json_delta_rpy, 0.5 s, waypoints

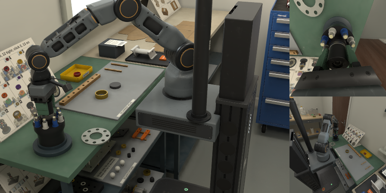R 430 393 985, 0 0 -100, -23 97 0, 45. Base. Camera -353 1289 1626, 36 -80 -47, -92 -39 -3

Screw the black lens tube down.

{"arm": {"position": {"x": -0.3, "y": 0.1, "z": -0.1}, "rotation": {"roll": 0.0, "pitch": -0.1, "yaw": -6.8}, "grip": 0.34}}
